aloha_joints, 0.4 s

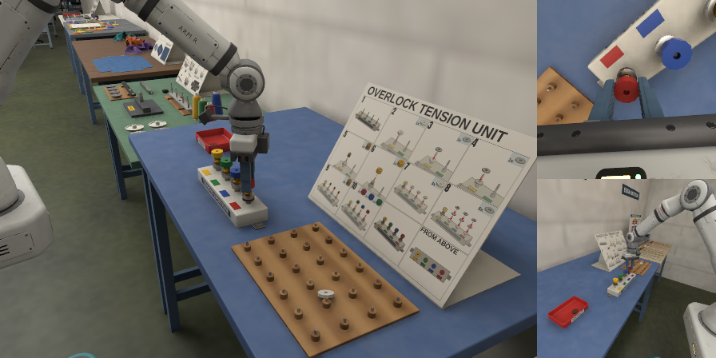R joints 32 35 97 0 48 -166, 536 -295 83, -1 0 -100, 71 70 0, 28. Torso joints 530. Camera 79 -982 497, 54 72 -44, 80 -60 -1
[0.555, 0.614, 1.690, -0.004, 0.846, -2.899, 0.25, 0.530]

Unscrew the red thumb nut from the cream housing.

[0.555, 0.615, 1.689, -0.004, 0.847, -2.783, 0.34, 0.530]
